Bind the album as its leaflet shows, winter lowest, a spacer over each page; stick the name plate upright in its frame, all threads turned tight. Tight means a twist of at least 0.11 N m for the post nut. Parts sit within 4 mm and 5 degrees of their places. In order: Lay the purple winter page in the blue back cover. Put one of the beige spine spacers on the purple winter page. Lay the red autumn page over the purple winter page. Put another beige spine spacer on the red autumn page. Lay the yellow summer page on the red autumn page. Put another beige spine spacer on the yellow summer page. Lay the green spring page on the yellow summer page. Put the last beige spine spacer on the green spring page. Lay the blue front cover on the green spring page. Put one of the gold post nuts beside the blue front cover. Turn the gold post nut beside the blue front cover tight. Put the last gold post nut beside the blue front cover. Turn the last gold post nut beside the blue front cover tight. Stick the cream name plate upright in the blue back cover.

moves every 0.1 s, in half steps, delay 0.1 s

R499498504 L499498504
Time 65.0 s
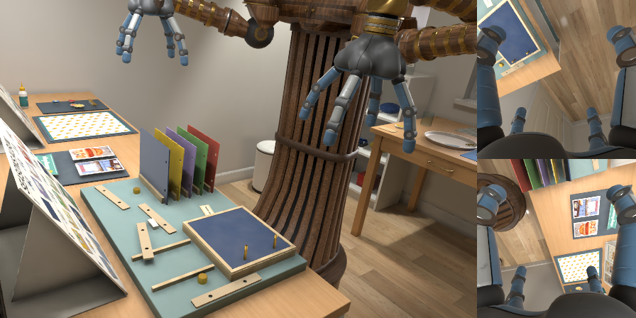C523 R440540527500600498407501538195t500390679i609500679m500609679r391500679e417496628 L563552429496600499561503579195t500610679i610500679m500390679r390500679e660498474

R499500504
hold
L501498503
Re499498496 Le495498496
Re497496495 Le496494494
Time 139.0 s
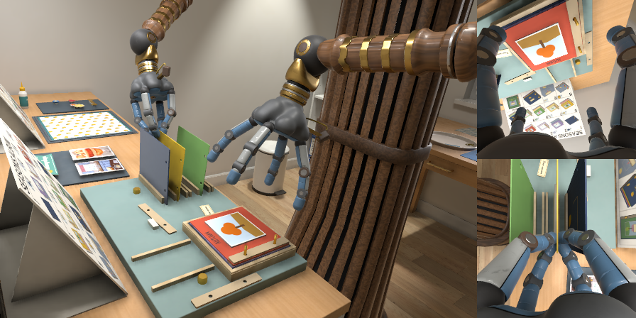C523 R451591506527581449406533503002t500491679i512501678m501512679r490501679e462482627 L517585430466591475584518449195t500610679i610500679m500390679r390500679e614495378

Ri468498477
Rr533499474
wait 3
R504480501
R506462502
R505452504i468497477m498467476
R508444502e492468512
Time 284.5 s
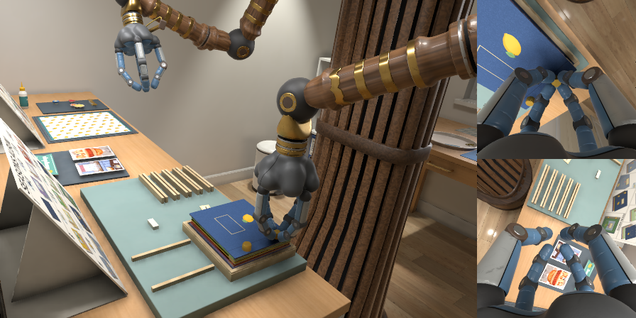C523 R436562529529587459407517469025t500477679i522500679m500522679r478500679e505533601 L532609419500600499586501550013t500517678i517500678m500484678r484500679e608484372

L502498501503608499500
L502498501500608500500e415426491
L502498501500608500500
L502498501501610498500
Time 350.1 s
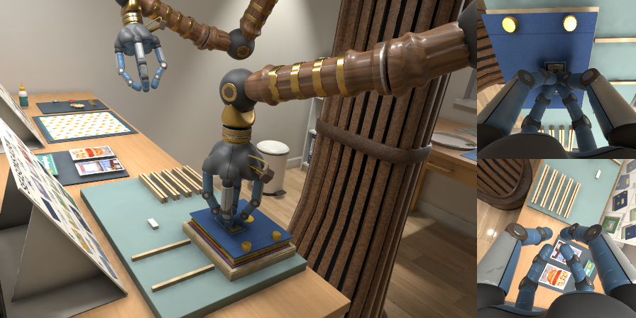C523 R436562529529587459407517469025t500477679i522500679m500522679r478500679e505533601 L506609429502600498482498402007t500514678i513500678m500487678r487500678e591500385

Lt500498500i496500499m500504499r504500499
L503508499t500495498i491500496m500508496r508500496
Lt500494497i490500495m500510495r509500495
Lr509500495
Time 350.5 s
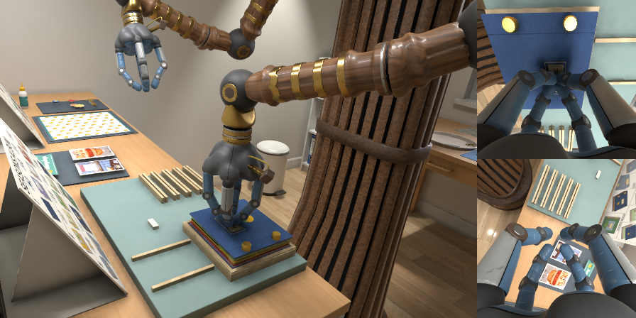C523 R436562529529586459407517469025t500477679i522500679m500522679r478500679e505533601 L506609429501600498482498402004t500512677i511500677m500488677r489500677e591500385

hold
hold
L504510501
hold
L504512501
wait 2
L504504501
L504494501
L504484501
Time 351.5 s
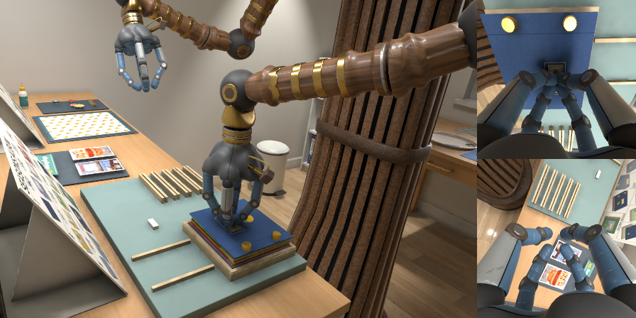C523 R436562529529586459407517469025t500477679i522500679m500522679r478500679e505533601 L506609429501600498482498402003t500512677i511500677m500489677r490500677e591500385

L503474499t500495497i492500495m500508495
L504466501t500506500i504500499m500496499r496500499
L506458500t500529504i527500502m500474502r473500502
L515442500500500506500t500540503i544500504m500457504r458500503
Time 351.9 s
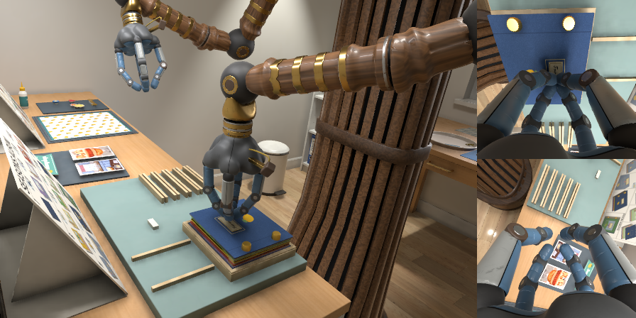C523 R436562529529586459407517469025t500477679i522500679m500522679r478500679e505533601 L506605429501600498482498402005t500513677i511500677m500488677r489500677e592498384

L525432502500502515500t500529501i536500502m500464502r463500502
L541434503499502523500t500518498i524500500m500476500r476500500
L553442504499504529500
L557446506500504532500
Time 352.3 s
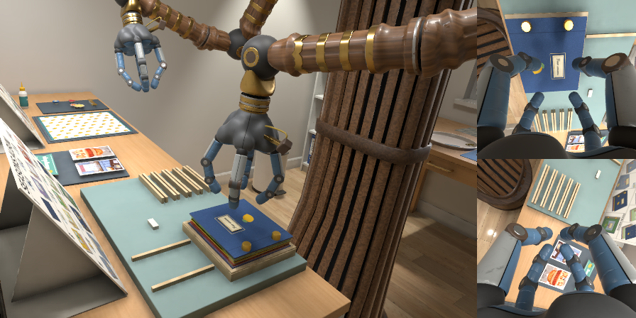C523 R436562529529586459407517469025t500477679i522500679m500522679r478500679e505533601 L510593429494600497482496402077t500549680i548500680m500452679r452500679e603493378

L554446507500504532500
L550450508501504530500
L544456506500502527500
L534468505500502521500
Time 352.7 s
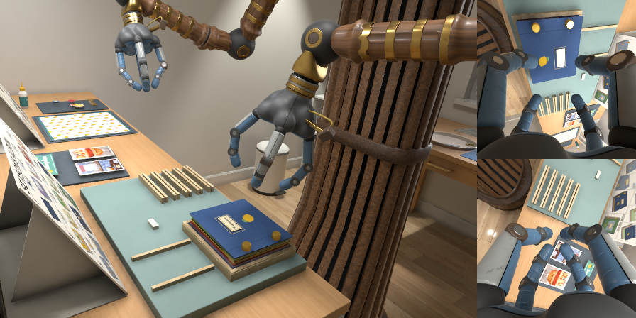C523 R436562529529586459407517469025t500477679i522500679m500522679r478500679e505533601 L520580430470595497480491402089t500554679i555500679m500445679r446500678e629490375

L524478504500502515500
L512488502
hold
L501500503
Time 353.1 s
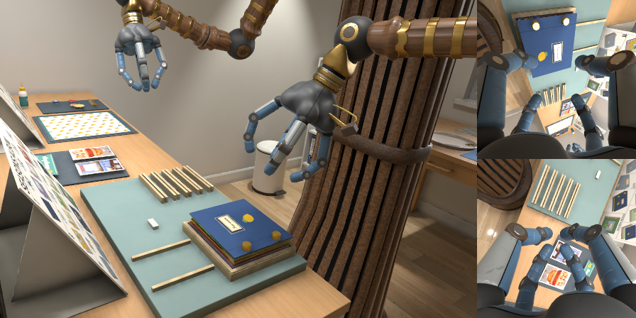C523 R436562529529587459407517469025t500477679i522500679m500522679r478500679e505533601 L526574431457590497480488403089t500554679i555500679m500445679r446500678e642488377

hold
hold
hold
hold
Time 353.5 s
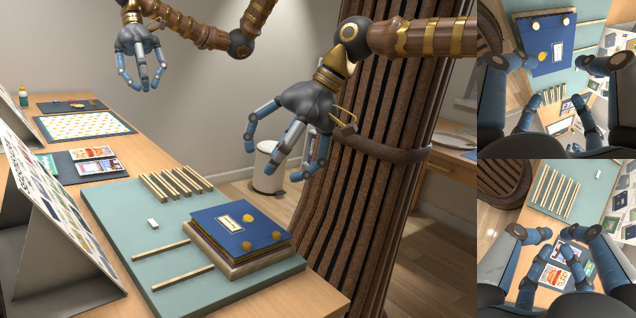C523 R436562529529587459407517469025t500477679i522500679m500522679r478500679e505533601 L526574431457590498480488403089t500554679i555500679m500445679r446500678e642488377

hold
hold
hold
hold
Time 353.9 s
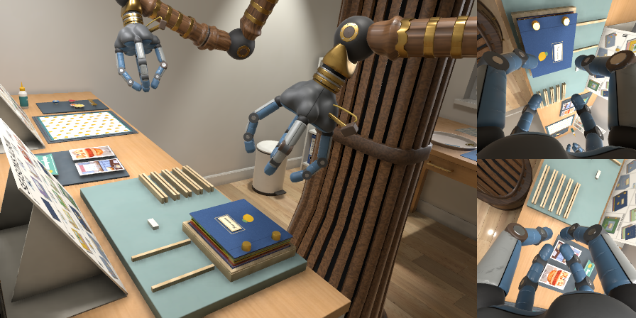C523 R436562529529587459407517469025t500477679i522500679m500522679r478500679e505533601 L526574431457590498480488403089t500554679i555500679m500445679r446500678e642488377

hold
hold
hold
hold
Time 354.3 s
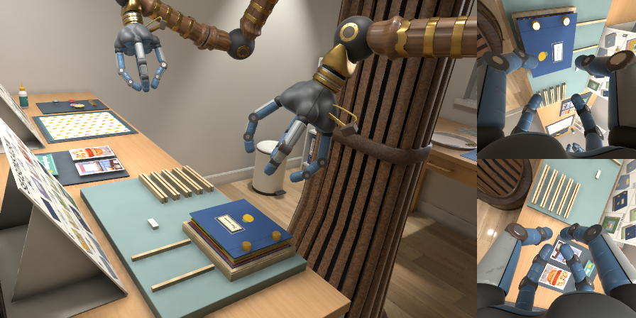C523 R436562529529587459407517469025t500477679i522500679m500522679r478500679e505533601 L526574431457590498480488403089t500554679i555500679m500445679r446500678e642488377

done
